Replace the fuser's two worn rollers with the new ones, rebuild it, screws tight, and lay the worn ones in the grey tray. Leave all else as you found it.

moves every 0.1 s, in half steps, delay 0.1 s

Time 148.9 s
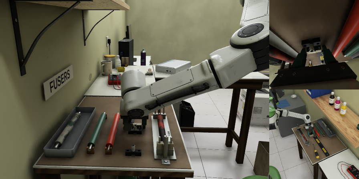C518 R504600439503584555400500505050e575520384

R500500500500500500490
R500500500500500500490
R500500500500500500490
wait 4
R500498500
R500496500
R500490500e497488494
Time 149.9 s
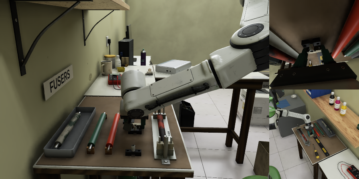C518 R504600439503584555400500505047e575520384

R500488500497500500500
R501486499487500501500
R501484499477500502500
R500482497463500501500
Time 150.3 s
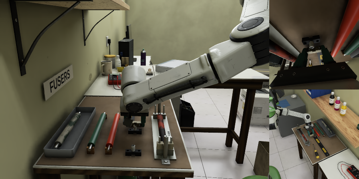C518 R504598439502587550400500504047e574516382

R500482497452500501500
R500484500443500501500e412394519
R501488501439500502500e407414537
R501490501436500502500e412446552
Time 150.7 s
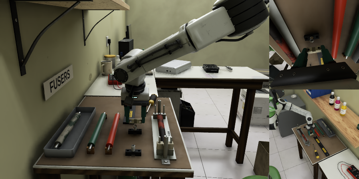C518 R504594439501599516400500505047e562499383

R501494499436500502500e421488562
R499498499436500502500
R500502500436498502500
R500504500436500505500
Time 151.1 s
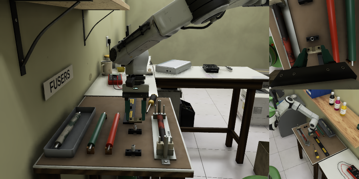C518 R504594439499596472400500505047e545493395

R500506500438500503500
R501510501446500501500
R503514500456498500500
R503516500469498502500
